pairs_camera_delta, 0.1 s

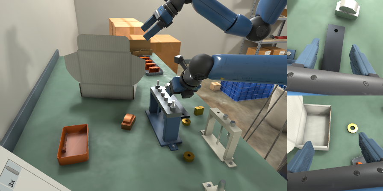R 9 -281 804, -74 56 36, -10 -63 77, 94. L 131 -3 739, -18 36 91, 97 -9 22, 65. Base. Camera 399, 3 -87 -49

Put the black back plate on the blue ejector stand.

R: position x=+0 y=+0 z=+0 | L: position x=-1 y=+14 z=+8 rotation rx=-0.2 ry=+0.2 rz=+0.2 grip=-6
